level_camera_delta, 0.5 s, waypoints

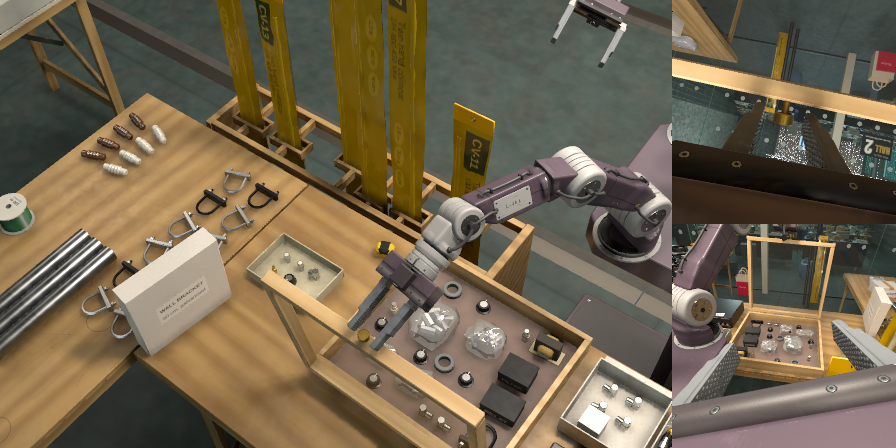R 479 1252 1508, -52 30 -80, -85 -27 45, 110. L -30 1245 762, -67 45 -59, 67 2 -74, 46. Camera 1763, -5 77 63, 100 7 0

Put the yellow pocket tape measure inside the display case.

R501500500500500500500 L523508550502509486500
